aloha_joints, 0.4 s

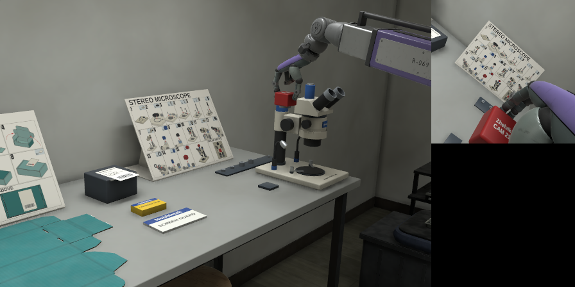R joints 27 100 92 11 -64 -18, 666 -264 316, 1 0 -100, 98 -19 1, 47, tips 15 15 122, 23 77 123, 6 77 122, -8 28 64, -17 31 57. Torso joints 700. Base. Camera 62 1126 530, 51 -83 -24, -85 -53 3
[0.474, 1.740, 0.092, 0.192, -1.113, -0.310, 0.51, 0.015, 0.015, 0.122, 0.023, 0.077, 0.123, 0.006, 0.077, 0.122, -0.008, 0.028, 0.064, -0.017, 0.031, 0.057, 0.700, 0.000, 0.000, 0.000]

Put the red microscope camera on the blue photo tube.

[0.634, 1.814, 0.156, 0.297, -1.225, -0.479, 0.35, 0.016, 0.029, 0.119, 0.023, 0.068, 0.122, 0.006, 0.069, 0.121, -0.008, 0.028, 0.063, -0.016, 0.031, 0.057, 0.700, 0.000, 0.000, 0.000]
